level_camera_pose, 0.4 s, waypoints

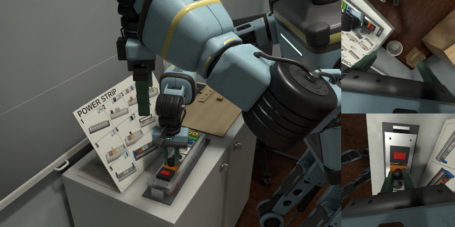R -15 679 840, 0 100 0, -99 0 14, 24. L -56 294 574, 0 100 0, 1 0 -100, 110. Base. Camera 753, -1 51 86, 100 2 0
R496670460500600500401500514024 L486573394500600500501500400110 B500500500

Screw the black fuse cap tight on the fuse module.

R496670460500600500419500559000
